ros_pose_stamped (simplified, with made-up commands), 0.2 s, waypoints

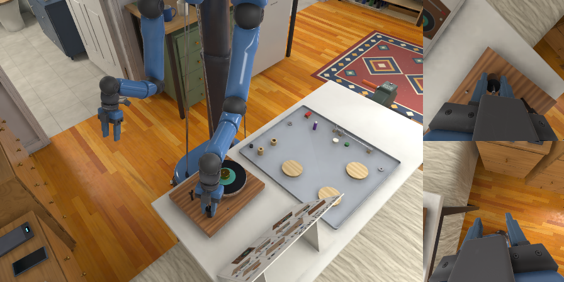R 526 -259 193, 38 -4 -92, -10 -100 0, 50. L 679 239 88, 25 0 -97, 1 -100 0, 27. Base. Camera 1207 511 1109, -62 -28 -73, -34 94 -6
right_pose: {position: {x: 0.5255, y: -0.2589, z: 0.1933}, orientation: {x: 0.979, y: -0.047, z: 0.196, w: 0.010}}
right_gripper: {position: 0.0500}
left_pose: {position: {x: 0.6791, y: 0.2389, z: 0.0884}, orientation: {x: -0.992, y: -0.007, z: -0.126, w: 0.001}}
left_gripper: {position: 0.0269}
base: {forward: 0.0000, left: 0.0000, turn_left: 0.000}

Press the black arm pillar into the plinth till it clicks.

right_pose: {position: {x: 0.5251, y: -0.2591, z: 0.1936}, orientation: {x: 0.979, y: -0.047, z: 0.197, w: 0.010}}
left_pose: {position: {x: 0.6780, y: 0.2386, z: 0.0840}, orientation: {x: -0.992, y: -0.007, z: -0.123, w: 0.001}}
left_gripper: {position: 0.0001}
base: {forward: 0.0001, left: 0.0000, turn_left: 0.000}
